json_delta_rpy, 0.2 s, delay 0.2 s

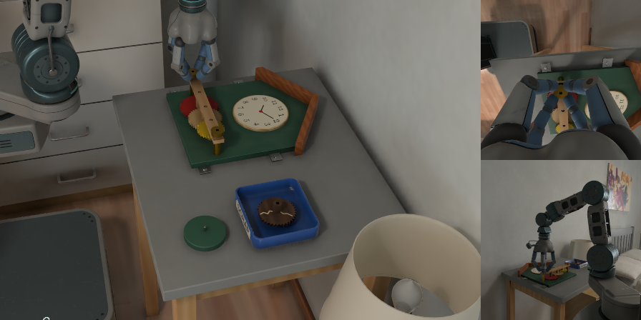R 502 -41 69, 0 0 -100, 67 -74 0, 20, tips 0 -20 157, 20 0 157, 0 20 157, -20 0 157. Base. Camera 256 -1266 937, 21 71 -67, 97 -25 4

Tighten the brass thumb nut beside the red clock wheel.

{"arm": {"position": {"x": 0.1, "y": -0.1, "z": 0.9}, "rotation": {"roll": 0.0, "pitch": 0.0, "yaw": -25.7}, "grip": 0.03}}
